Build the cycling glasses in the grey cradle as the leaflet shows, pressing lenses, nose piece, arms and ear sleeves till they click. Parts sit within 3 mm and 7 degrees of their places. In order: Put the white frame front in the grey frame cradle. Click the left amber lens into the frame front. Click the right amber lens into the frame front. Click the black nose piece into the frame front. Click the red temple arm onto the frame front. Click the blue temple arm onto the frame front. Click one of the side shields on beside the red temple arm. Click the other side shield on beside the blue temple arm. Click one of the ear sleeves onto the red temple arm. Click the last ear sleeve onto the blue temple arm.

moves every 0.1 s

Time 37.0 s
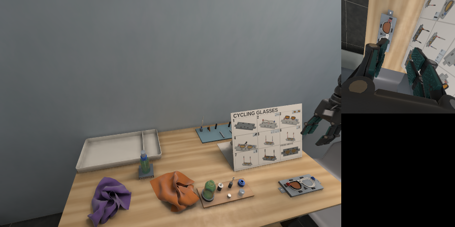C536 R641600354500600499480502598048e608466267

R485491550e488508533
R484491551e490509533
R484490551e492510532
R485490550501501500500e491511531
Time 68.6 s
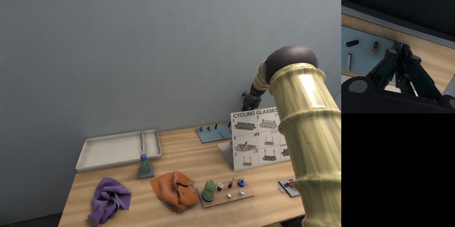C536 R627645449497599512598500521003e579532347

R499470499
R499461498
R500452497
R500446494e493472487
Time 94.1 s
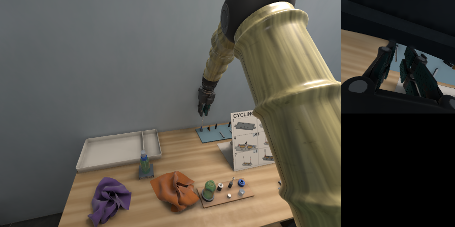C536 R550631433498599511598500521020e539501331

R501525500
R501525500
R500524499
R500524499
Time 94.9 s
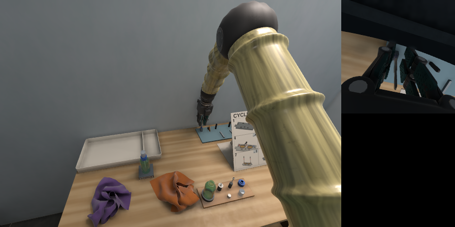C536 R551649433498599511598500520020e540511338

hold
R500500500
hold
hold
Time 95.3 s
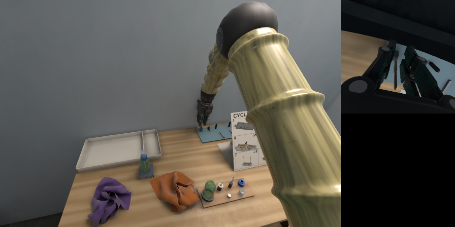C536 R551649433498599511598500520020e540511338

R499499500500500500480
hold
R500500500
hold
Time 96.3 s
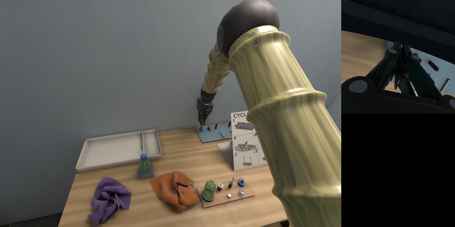C536 R551646433498599511598500520003e540510337

R500475499e495487491
R499471498
R498466491
R498463482
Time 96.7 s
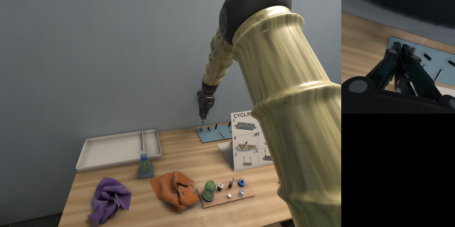C536 R550633430498599511598500520003e538503331

R497468468
R496478457
R497490451
R498499448e496474472
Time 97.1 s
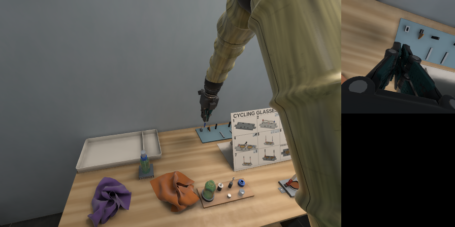C536 R549625411498599512598500520003e537488319

R501503446e498477474
R503503446
R507503447
R511504448
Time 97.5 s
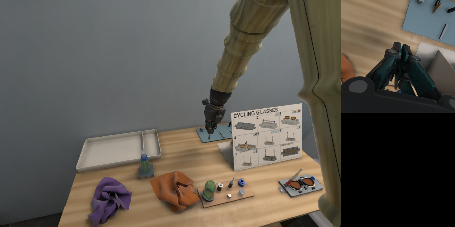C536 R552626388498599512598500520003e539477307

R517504450
R522504453
R530503458
R537503463
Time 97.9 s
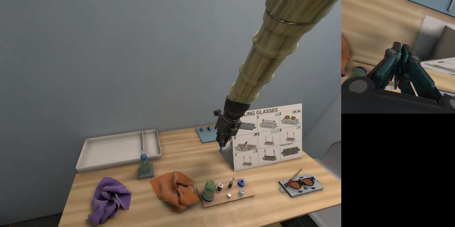C536 R563628368498599511598500520003e549470299

R543503469
R546503475e533495493
R549503482e534498495
R551504486e535501496
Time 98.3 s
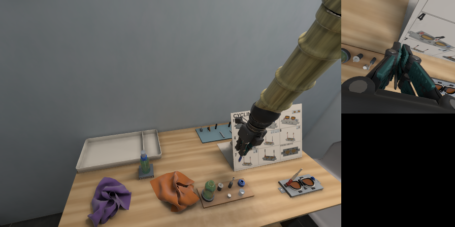C536 R583630358497599511598501520003e565468295

R553504490e536503496
R553503493e536504497
R553502494e534505497
R553503495e534506497
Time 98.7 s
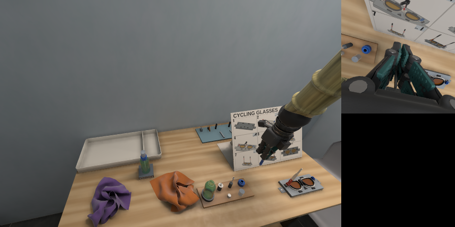C536 R606631354497599511598501520003e583469293

R553503495e534507496
R554503496e533508496
R553503496e532509495
R552503495e531509494
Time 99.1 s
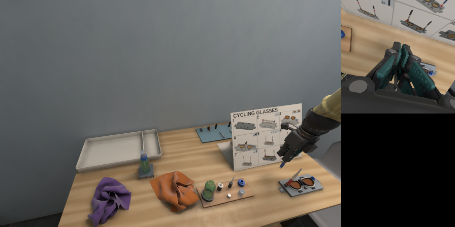C536 R630633352497599511598501520003e599473290

R553502494e531510493
R553502494e531510493
R552503493e531511492
R552504492e530512492
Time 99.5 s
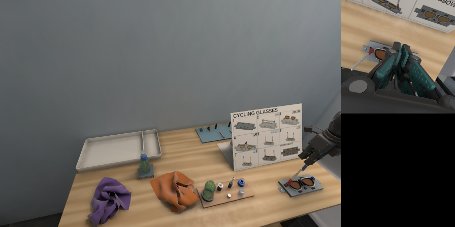C536 R653634349497599511598501520003e613478286

R547506492e527513493
R538509493e524514496
R524515495e519514501
R511517498e513512505
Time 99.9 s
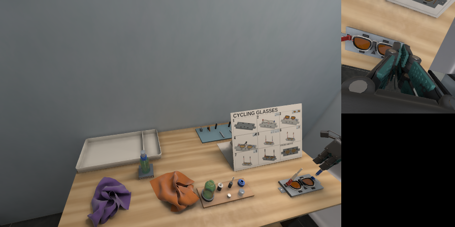C536 R667640347497599510598501520003e625484284

R504510500e505507505
R500502500e501501502
hold
hold
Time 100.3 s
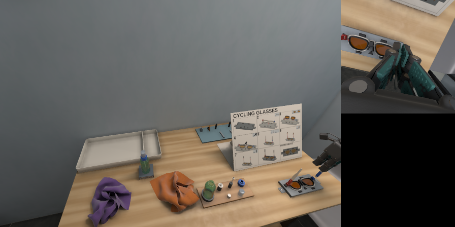C536 R668641347498599511598500520003e626486286

hold
hold
R499503501
R498506502
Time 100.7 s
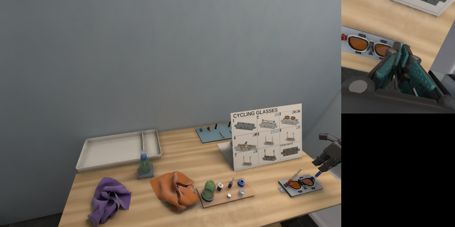C536 R668642347498599511598500520003e627486286

R498507501
R499505500
R499504500
R499505500
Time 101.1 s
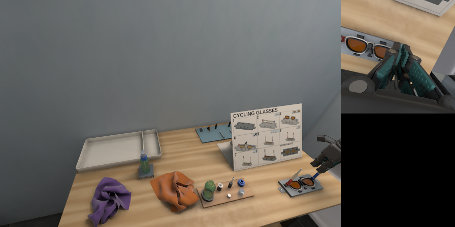C536 R668645347498599511598500520003e628488287

R499507500
R500507500501500500500
R500509500
R500511500
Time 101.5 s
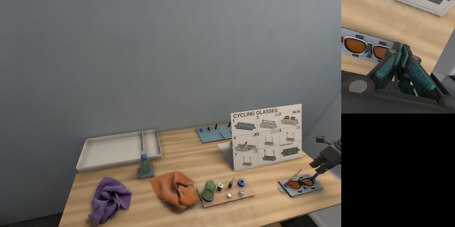C536 R668646348498599511598500520003e629489289

hold
hold
R499506500
R499502499
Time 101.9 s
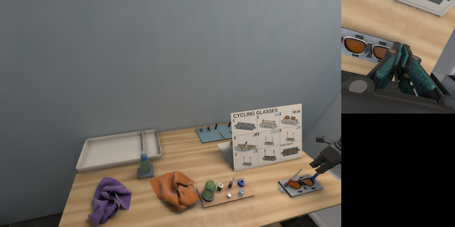C536 R668646348498599511598500520003e628489289

R499499500
R500497500
R500496500
hold
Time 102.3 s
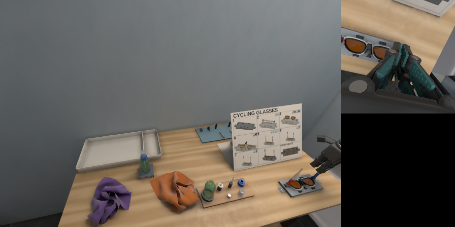C536 R668645347498599512598500520003e628488287

hold
hold
R499501500
R498502500
hold
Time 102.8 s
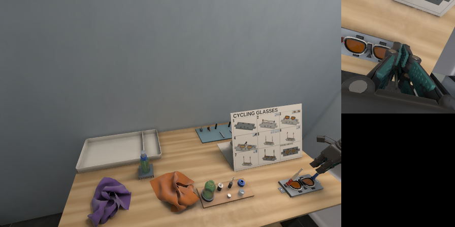C536 R668646347498599511598500520003e629488287

hold
hold
R500500499500500500514
hold
hold
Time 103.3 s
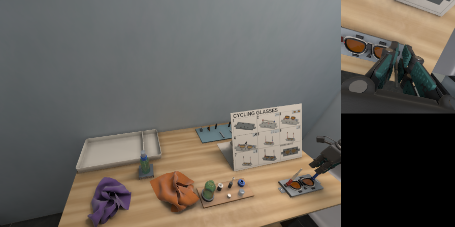C536 R668646347498599511598500520019e629488287

hold
hold
hold
R499489500
R499477500e487487494
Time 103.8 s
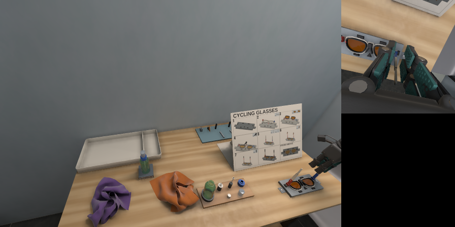C536 R668643347498599511598500520020e628487286

R499469500
R498467500
R499467500
R500467500
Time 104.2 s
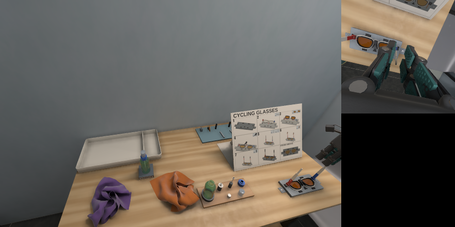C536 R668629347498599512598500520020e621480281

R497460502499502500500
R493453504499505500500
R487451509499510500500
R482452513498515500500
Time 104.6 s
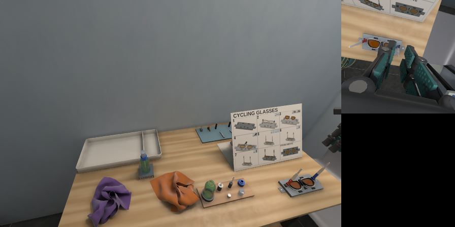C536 R664608350499599511600500509020e609470277

R476457519498520500500
R470463524498525501500
R466469527497529501500e436496531
R463474529497532501500e433502536
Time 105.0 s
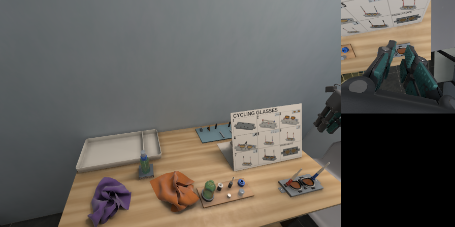C536 R651593361502600507595500469020e584465285

R460481531497534501500
R460485532497535502500
R460488532498536503500
R459491533498537503500
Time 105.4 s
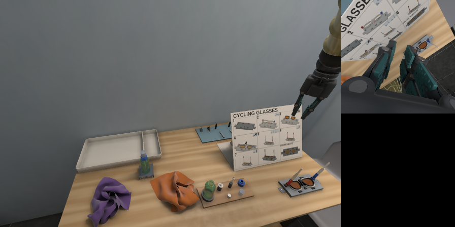C536 R633586374502600502565500424020e557471300

R458494532498537503500
R457496533499537503500
R458498533500536503500e468518517
R458501533500537503500e484510509
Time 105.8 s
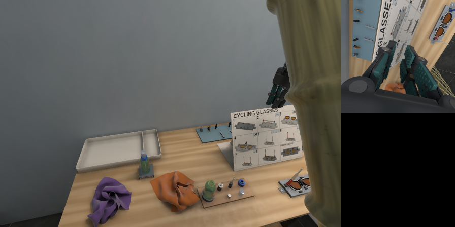C536 R614585389498600500514500401020e538480310

R459503532500537504500e499501501
R460506532501537504500e508497498
R460509532501536503500e509498499
R460513532502536503500e507501502
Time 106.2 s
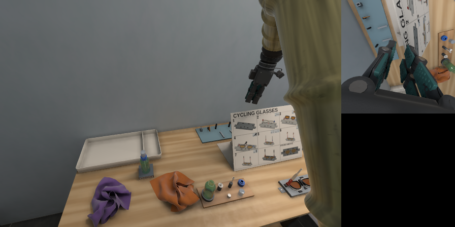C536 R596588404494600502460500409020e538481311

R461518532503535503500e506503505
R463523530503533503500e506505508
R466528528503531502500e504509510
R469533526503528502500e501512513
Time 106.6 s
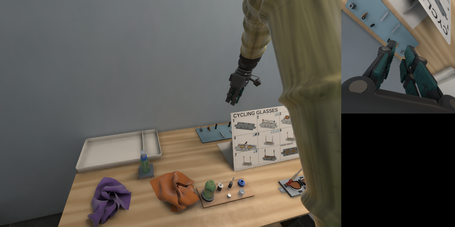C536 R580599416494599508421500439020e539484315

R472538522503525502500e499516516
R476542520503522501500e501517517
R480546516502518501500e498521520
R484548513502515501500e492524521
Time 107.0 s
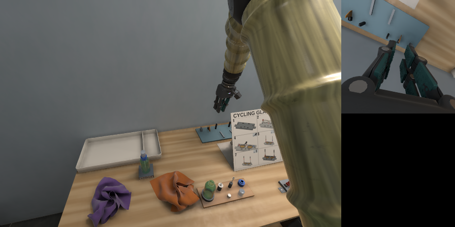C536 R570618425495599512406500466020e537492323

R488551511502512500500e492527521
R491552508502508500500
R495552505502505500500
R498550503501504500500
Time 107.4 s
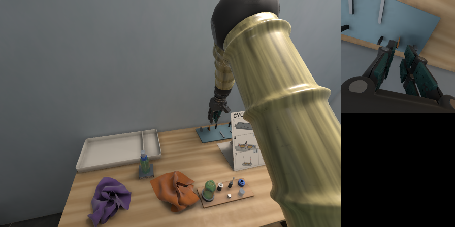C536 R566641428497599514402500478020e535505332

R499540501
R500527500
R500513500
hold
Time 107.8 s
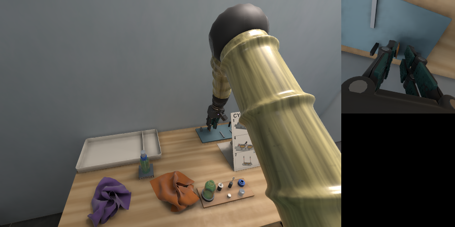C536 R566651428497599514402500479020e536512338

hold
hold
R501508499
R501516499
R500518500
